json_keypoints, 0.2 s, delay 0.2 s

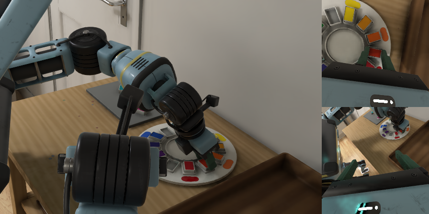R 388 -204 1088, 14 79 -60, 98 -19 -2, 110. L 664 63 855, 44 14 -89, 30 -96 0, 35. Base. Camera 304 -690 1474, 26 83 -50, 96 -26 6
{"right": {"points": [370.9, -299.0, 1159.5, 324.5, -191.9, 1088.8, 452.1, -216.9, 1086.6]}, "left": {"points": [611.6, 46.5, 961.4, 672.5, 36.7, 854.8, 656.3, 89.2, 854.9]}, "base": [0.0, 0.0, 0.000]}

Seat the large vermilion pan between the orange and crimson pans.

{"right": {"points": [371.1, -298.9, 1159.4, 324.6, -191.8, 1088.7, 452.2, -216.9, 1086.5]}, "left": {"points": [611.7, 46.6, 960.4, 674.7, 29.6, 853.8, 654.1, 96.4, 853.9]}, "base": [0.0, 0.1, 0.000]}
